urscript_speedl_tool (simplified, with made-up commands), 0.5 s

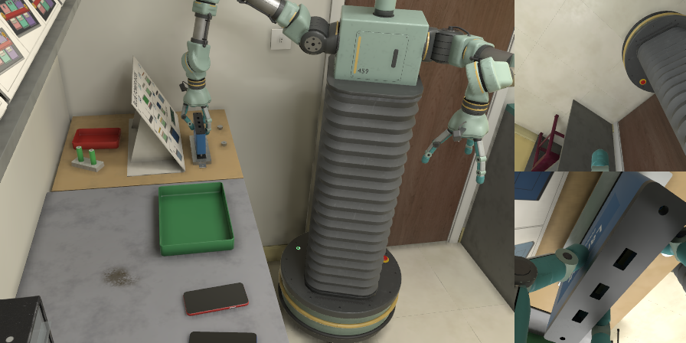R -181 829 1562, 0 100 0, 98 0 18, 61, tips 0 -19 148, 42 25 147, -41 25 147. L 548 671 1106, 0 100 0, -99 0 15, 142, tips 0 82 147, 71 -41 147, -71 -41 147. Base. Camera 929, 2 54 84, 100 -3 0

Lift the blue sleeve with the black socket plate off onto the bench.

right: speedl(in_tool([0.001, 0.001, -0.108, 0.00, 0.00, 0.00]), a=5)
right: rq_move(172)
right: set_thumb([0.000, 0.000, 0.000])
right: set_index([0.000, 0.000, 0.000])
right: set_middle([0.000, 0.000, 0.000])
left: speedl(in_tool([0.000, 0.000, 0.000, 0.00, 0.00, 0.00]), a=5)
left: rq_move(0)
left: set_thumb([0.000, 0.000, 0.000])
left: set_index([0.000, 0.000, 0.000])
left: set_middle([0.000, 0.000, 0.000])
set_base([0.000, 0.000, 0.000])
